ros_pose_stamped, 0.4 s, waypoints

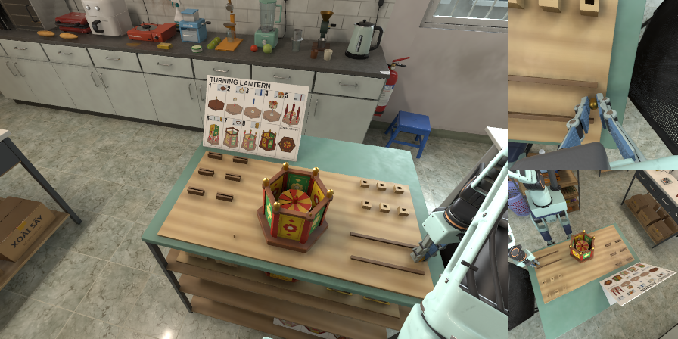R 442 -236 32, 0 0 -100, 35 -94 0, 17. Base. Camera -1 155 720, 68 17 -71, 25 -97 0
pose: {position: {x: 0.4419, y: -0.2356, z: 0.0321}, orientation: {x: -0.984, y: -0.177, z: -0.001, w: 0.002}}
gripper: {position: 0.0166}
base: {forward: 0.0000, left: 0.0000, turn_left: 0.000}

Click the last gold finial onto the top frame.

pose: {position: {x: 0.4378, y: -0.2046, z: 0.0866}, orientation: {x: -0.984, y: -0.177, z: -0.002, w: 0.001}}
gripper: {position: 0.0088}
base: {forward: 0.0000, left: 0.0001, turn_left: 0.000}
